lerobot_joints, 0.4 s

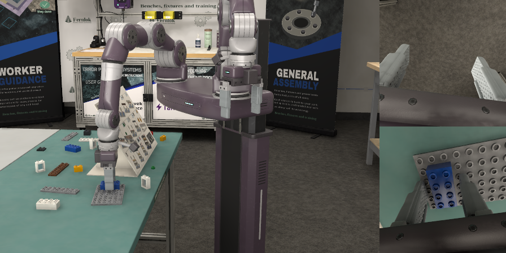R joints -26 61 16 91 -2 12 59, 412 -17 785, 0 -1 -100, 51 86 -1, 48. L joints 55 -6 24 118 0 43 33, 219 419 1089, 0 0 -100, -100 2 0, 94. Torso joints 763. Base. Camera 1032 1365 1360, -55 -80 -25, -83 56 0
{"right_j1.pos": -26.2, "right_j2.pos": 61.2, "right_j3.pos": 15.5, "right_j4.pos": 91.4, "right_j5.pos": -2.5, "right_j6.pos": 12.4, "right_j7.pos": 59.0, "right_grip.pos": 52, "left_j1.pos": 55.5, "left_j2.pos": -6.0, "left_j3.pos": 24.0, "left_j4.pos": 118.4, "left_j5.pos": 0.2, "left_j6.pos": 43.2, "left_j7.pos": 33.2, "left_grip.pos": 100, "t1.pos": 763.5, "forward.pos": 0.0, "left.pos": 0.0, "turn_left.pos": 0.0}

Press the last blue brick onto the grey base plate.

{"right_j1.pos": -25.7, "right_j2.pos": 58.1, "right_j3.pos": 15.6, "right_j4.pos": 93.7, "right_j5.pos": -1.1, "right_j6.pos": 12.6, "right_j7.pos": 57.2, "right_grip.pos": 52, "left_j1.pos": 55.5, "left_j2.pos": -6.0, "left_j3.pos": 24.0, "left_j4.pos": 118.5, "left_j5.pos": 0.2, "left_j6.pos": 43.1, "left_j7.pos": 33.1, "left_grip.pos": 100, "t1.pos": 763.7, "forward.pos": 0.0, "left.pos": -0.1, "turn_left.pos": 0.0}
